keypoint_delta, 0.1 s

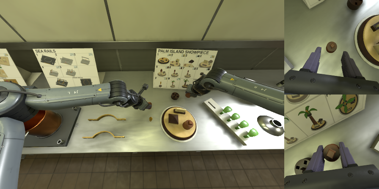R 353 567 406, 17 88 45, 93 0 -36, 38. L 27 539 298, 42 84 35, 64 0 -77, 52. Base. Camera 635, 0 83 56, 100 0 0

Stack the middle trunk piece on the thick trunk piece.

R482477467521500497504500489 L500500500
